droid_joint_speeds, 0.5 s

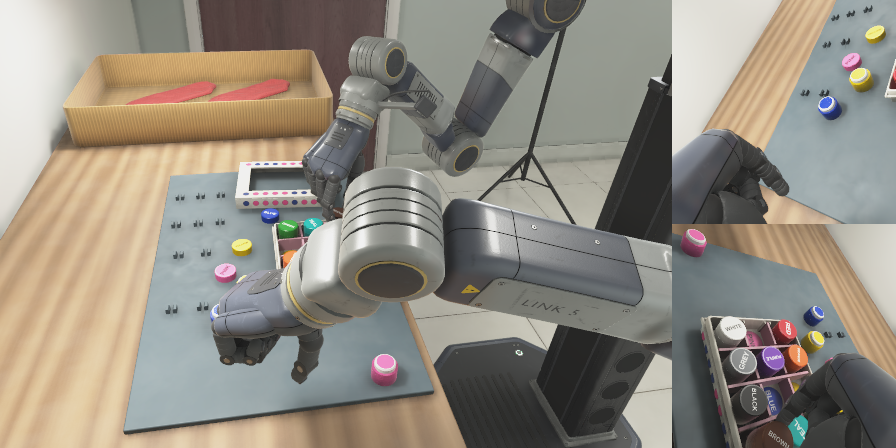R joints -2 27 -20 105 22 -94 -13, 463 -16 65, 0 0 -100, 71 70 0, 15, tips 15 26 124, 15 67 125, 7 45 63, -10 42 56, -22 42 51. L joints 56 71 -68 73 84 -72 -31, 583 305 111, 0 -1 -100, -76 65 0, 24, tips 15 -20 124, 15 -74 125, 7 -44 74, -10 -41 66, -21 -39 60. Torso joints 520. Base. Camera 591 648 513, -15 -80 -57, -99 17 3

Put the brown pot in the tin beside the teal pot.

[0.01, -0.05, -0.01, -0.03, -0.02, 0.07, -0.03, 0.79, -0.002, -0.032, 0.006, -0.003, 0.030, 0.006, 0.000, 0.000, 0.000, 0.000, 0.000, 0.000, 0.000, 0.000, 0.000, 0.00, 0.00, 0.00, 0.00, 0.00, 0.00, 0.00, 0.75, 0.000, 0.000, 0.000, 0.000, 0.000, 0.000, 0.000, 0.000, 0.000, 0.000, 0.000, 0.000, 0.000, 0.000, 0.000, 0.000, 0.000, 0.000, 0.000]
